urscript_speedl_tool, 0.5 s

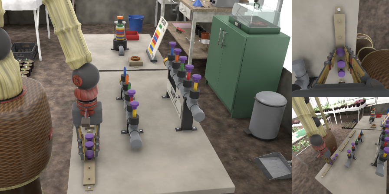R -166 658 859, -1 100 0, -99 -1 -16, 30. Camera 697, 2 46 89, 100 -4 0

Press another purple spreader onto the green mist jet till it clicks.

speedl(in_tool([-0.009, -0.004, -0.057, 0.00, 0.00, 0.00]), a=5)
rq_move(215)
